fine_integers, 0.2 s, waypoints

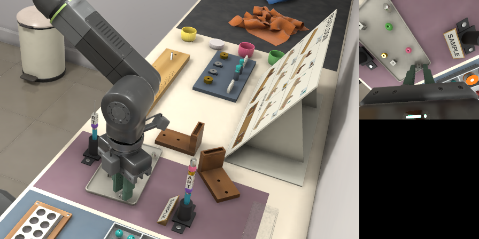R 631 -118 847, 0 0 -100, 87 -50 0, 20. Camera 849 -772 1571, -14 78 -61, 96 26 11
63090,-11793,84665,27200,15715,-14,2021

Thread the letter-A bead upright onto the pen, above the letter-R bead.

63086,-11780,84221,27194,15714,-3,2021
